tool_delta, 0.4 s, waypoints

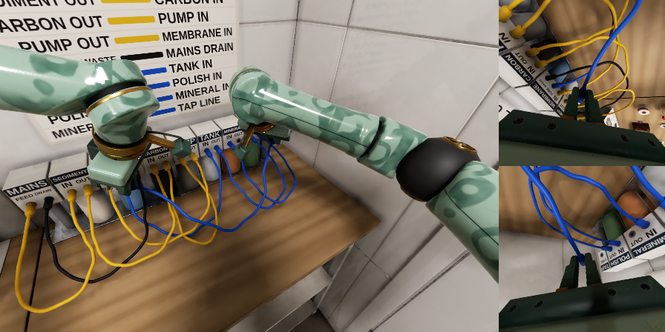R 62 293 473, 27 77 58, -92 2 40, 13. L -234 288 297, -37 91 21, -9 19 -98, 13. Base. Head -5 39. Camera 491, 0 63 78, 100 0 0

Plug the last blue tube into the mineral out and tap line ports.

R469500535470500465487 L605392491530511537487 B500500500 E499501
